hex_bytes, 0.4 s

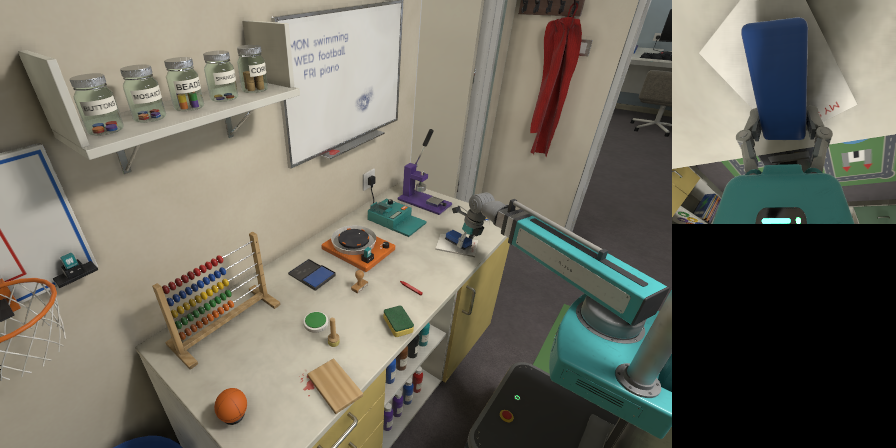R 469 923 1269, -15 98 10, 83 7 55, 45. Camera 955, -2 54 84, 100 4 0

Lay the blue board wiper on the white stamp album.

7F480584C8008008008BB
